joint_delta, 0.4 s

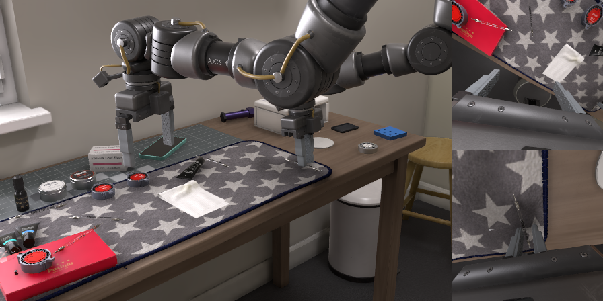R joints 12 -4 -4 68 8 -87 12, 452 -210 24, -12 3 -99, -26 -96 0, 19. L joints 30 -2 -5 70 2 -100 3, 595 218 182, 0 0 -100, 0 -100 0, 110. Torso joints 945. Camera -16 957 546, 48 -80 -37, -86 -50 -4

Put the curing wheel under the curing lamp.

R302581469754535665516549 L501500500498500501500500
